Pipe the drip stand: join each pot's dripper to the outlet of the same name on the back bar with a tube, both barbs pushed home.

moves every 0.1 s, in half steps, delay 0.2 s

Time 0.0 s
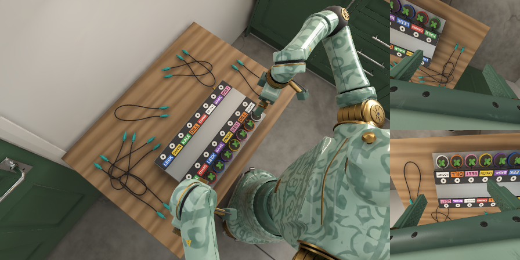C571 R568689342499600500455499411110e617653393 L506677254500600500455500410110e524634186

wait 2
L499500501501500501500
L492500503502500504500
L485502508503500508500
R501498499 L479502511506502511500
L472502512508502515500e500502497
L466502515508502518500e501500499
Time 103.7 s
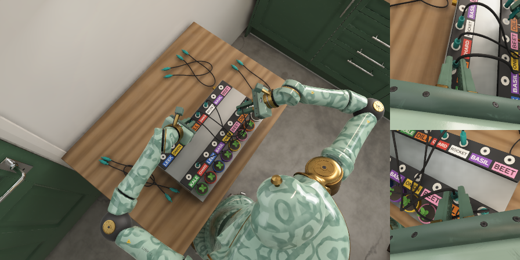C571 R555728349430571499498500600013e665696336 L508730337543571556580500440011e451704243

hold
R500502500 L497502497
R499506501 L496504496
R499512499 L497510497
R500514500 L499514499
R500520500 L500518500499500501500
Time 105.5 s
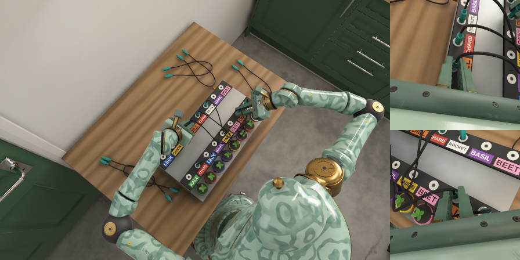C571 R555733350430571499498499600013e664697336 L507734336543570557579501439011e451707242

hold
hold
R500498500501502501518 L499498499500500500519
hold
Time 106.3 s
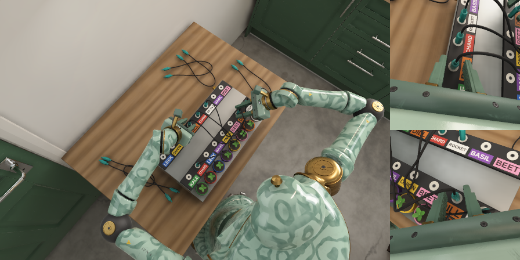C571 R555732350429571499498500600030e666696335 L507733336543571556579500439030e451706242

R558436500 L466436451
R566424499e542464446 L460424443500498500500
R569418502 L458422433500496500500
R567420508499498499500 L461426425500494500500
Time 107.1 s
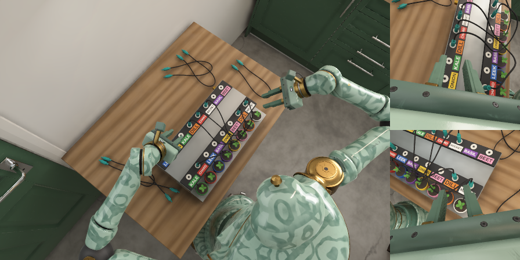C571 R577707353430571497495499600031e676686322 L493708312540570559583500444030e440693217

R467532584500470494500 L465442403499488499500
R471556569501470493500 L466440402499488499500
R479580552503470494500 L466438402499486501500
R487592537503472494500 L466440402499486501500
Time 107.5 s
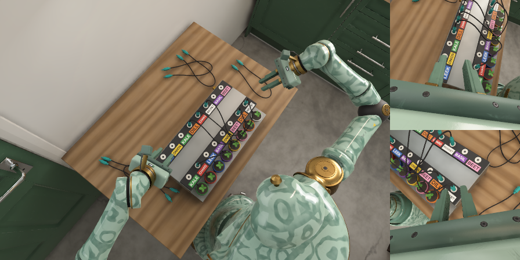C571 R572710370434573483475500597021e661696339 L485696292534570563588500453030e440688197

R491578524501478496500 L466440402500486500500
R493552516501486496500 L466440402499486499500
R497526506501492499500 L465440401499488499500
L466440402497488500500
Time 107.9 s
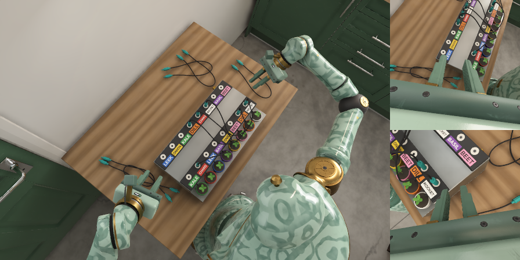C571 R570726377441576472458500591021e654702344 L478684272526570566593501462030e443686178

L467442403499486501500
L469446410500486500500
R500500500 L475458433500490500500
L483472457
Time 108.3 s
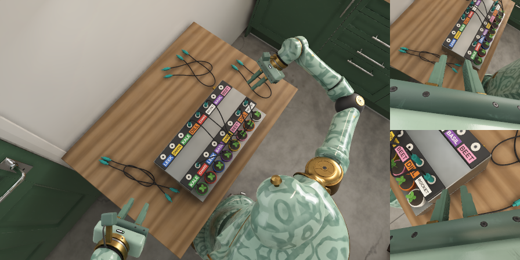C571 R569728378442576471456500590021e653702344 L471672252520571568596500472030e449685166

L492486479497498500500
hold
hold
hold
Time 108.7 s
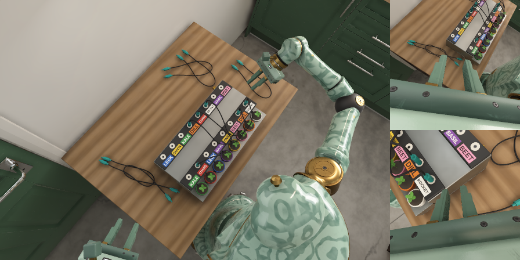C571 R569728378442576472456500590021e653702344 L468667244518571568597500475030e450685164

hold
hold
L500500500
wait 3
L501500499 B498498500
B492491500
B485482500
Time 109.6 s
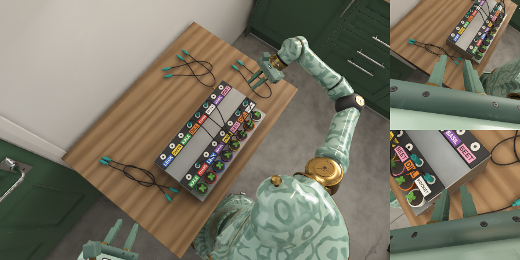C571 R569728378442576472456500590021e653702344 L467667245518571568597500475030e450685164

B478474500
B473469500
B471467500
B473469500
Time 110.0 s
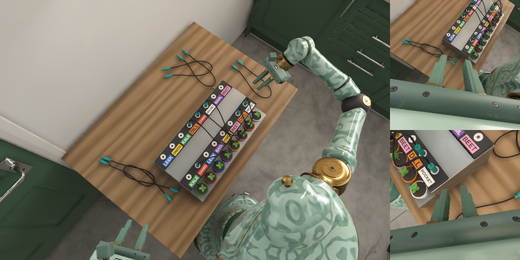C571 R580728378442576472456500590021e666702344 L478667244518571568597500475030e463685164

B478474500
B485482500
B493491500
hold
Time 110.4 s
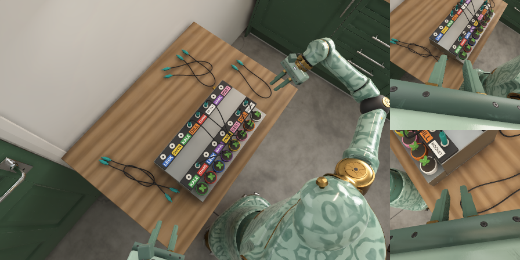C571 R596728377441576472456500590021e681702343 L495667244517571568597500475030e477685163

hold
hold
hold
R503512503
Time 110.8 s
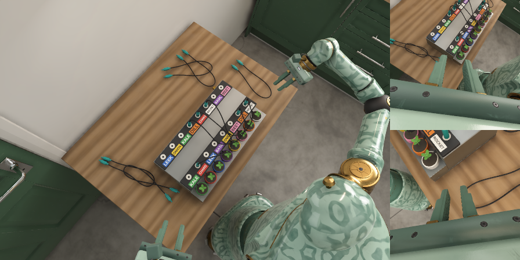C571 R597728377442576472456500590021e681702343 L495667244518571568597500475030e478685163

R503530506
R503554506
R503568506
R499572501
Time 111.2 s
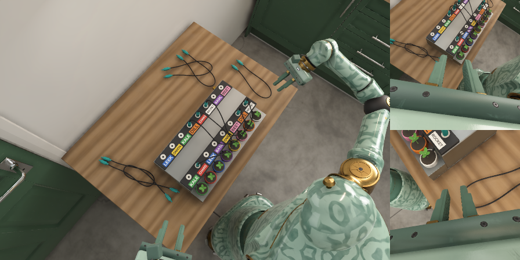C571 R598732378442576472456500590021e682703343 L496667244518571568597500475030e478685163

R493566499
R494548497501502499500
R497530497
hold
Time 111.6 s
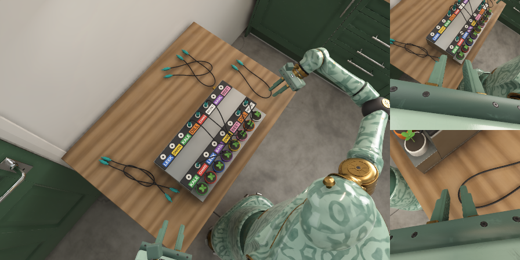C571 R597747378442576472456500590021e681707342 L496667244518571568597500475030e478685163

hold
R500500500
hold
hold
hold
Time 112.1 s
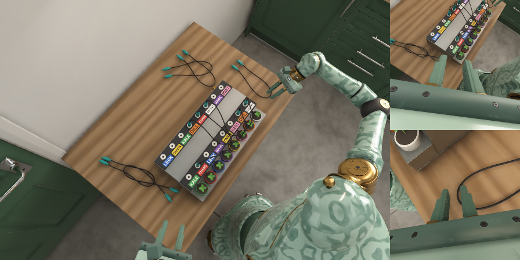C571 R597750378442577473457500590021e681708342 L496667244518571568597500475030e478685163

R501500499
R501504499500498500500
R501506501
R501508501499498499500
R501508501499498499500
R500506500500496500500
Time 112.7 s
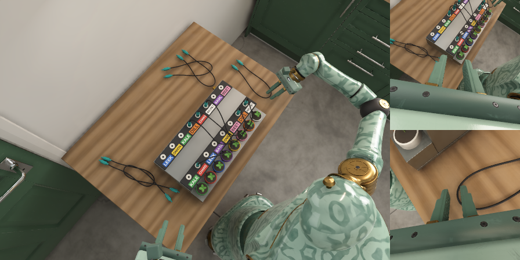C571 R597751378442577472456500590021e681708343 L496667244518571568597500475030e478685163

R501508499
R501510499
R503512500
R500510500
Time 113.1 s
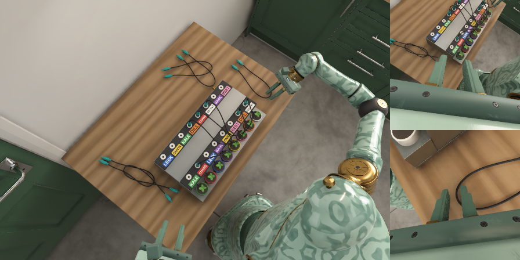C571 R597753378443577470454500589021e680709343 L496667244518571568597500475030e478685163

R500510500
R500510500
R500512500
R500498500
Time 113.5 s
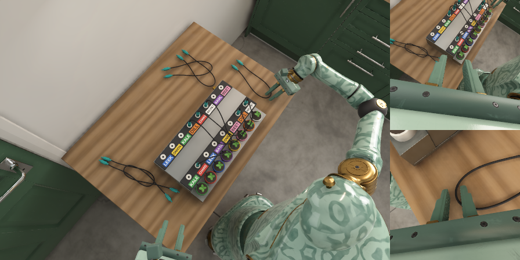C571 R597755378443577471454500589020e680709343 L496667244518571568597500475030e478685163

hold
hold
hold
hold
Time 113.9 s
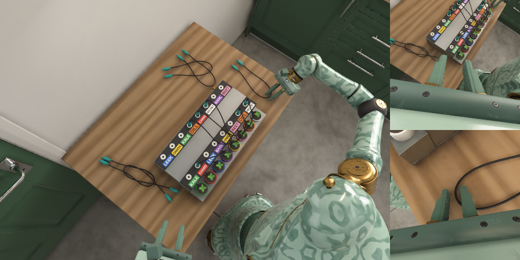C571 R597755378443577470454500589021e680710343 L496667244518571568597500475030e478685163

hold
R500500500
R501502499500500500496
hold
hold
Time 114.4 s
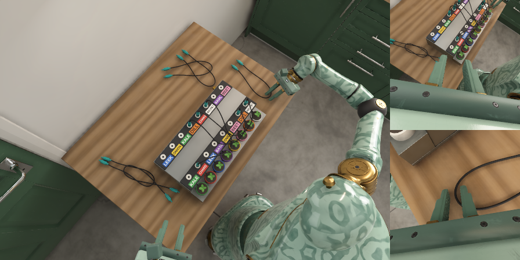C571 R597755378443577471454500589021e680710343 L496667244518571568597500475030e478685163

R501502499500500500496
hold
R500502497499500499497
hold
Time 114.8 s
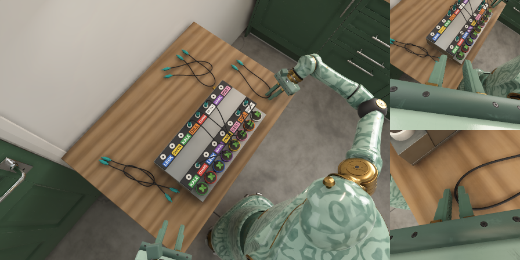C571 R597755378443577471454500589013e680710343 L496667244518571568597500475030e478685163

R500502497500500500497
hold
R500502497500500500497
hold
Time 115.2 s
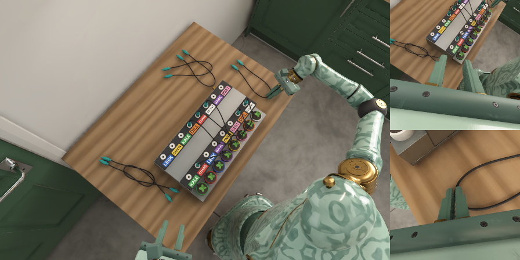C571 R597755378443577471455500589004e680710343 L496667244518571568597500475030e478685163

hold
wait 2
R501496499499500499506 L506506508500502500500
R501490499 L515514522500504500500
R497478503500502500506 L527524542500506500500
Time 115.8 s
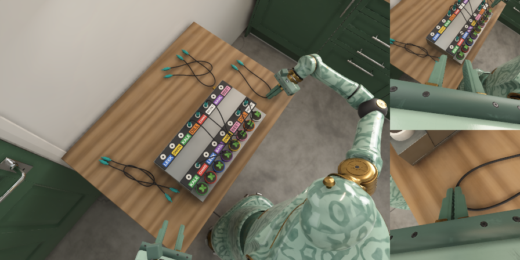C571 R597755378443577471455500589003e680709343 L496667244518571568597500475030e478685163

R495464506499504501500 L537534557500508500500
R490448513499506501500 L543544568500510500500
R486434517499510501500 L546548574501512499500
R479418522500514500500 L546548574501512499500
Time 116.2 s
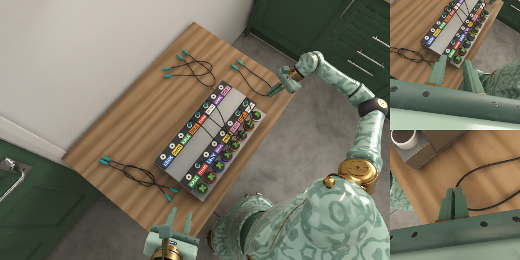C571 R596748380442576472457501590003e679708343 L503674255521571567595500469030e475685169

R475406529501516501500 L544546569501510499500
R471398533500516503500 L537544563
R467396538499518504500 L528540554503504500500
R466394539499516501500 L518528536
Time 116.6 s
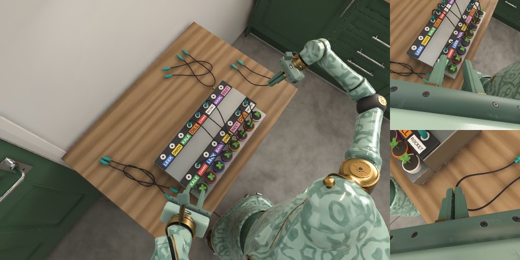C571 R591729385439576478467501594003e675704347 L512684270526571565593500463030e470686181

R466392539499516501500 L511518521
R464394535501514501500 L506508508500500500500
R464398529501512501500 L501502501
R461404515501510501500
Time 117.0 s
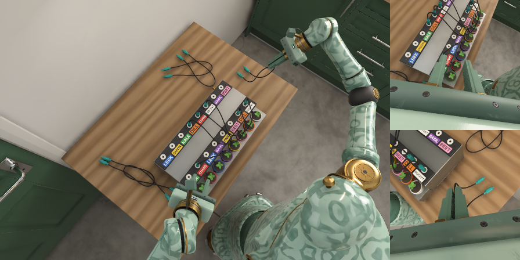C571 R584707394436575484477501597003e663696352 L515689275527571565592500462030e469687186

R456408503500510503500
R453414483500510503500
R451420467501510501500
R446428449501510501500
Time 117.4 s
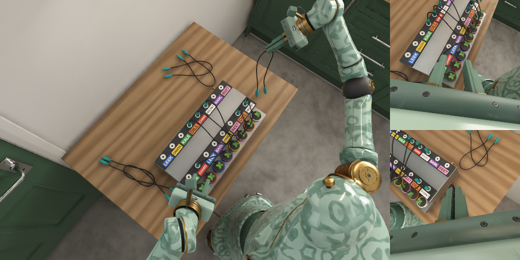C571 R575688395434574488484501599003e652686354 L514689275527571565592500462030e469687186

R444432434501510501500
R443434427500510503500
R443434421500510503500
R443436421499510501500
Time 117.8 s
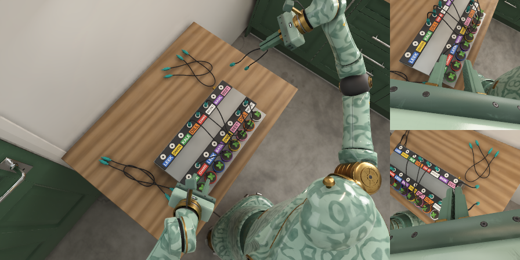C571 R564673382433574494491500600003e646681354 L514689275527571565592500462030e469687186

R443436421499510501500
R445438421500508503500
R451440421501508501500
R465442420501510501500
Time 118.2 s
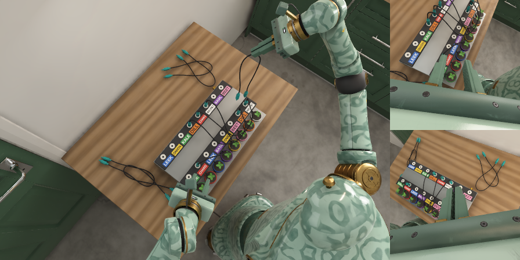C571 R551660366432573498498501600003e637673353 L514689275527571565592500462030e469687186

R482446417500510503500
R502454416500510503500
R520460417499510501500e495476490
R537466414499508501500
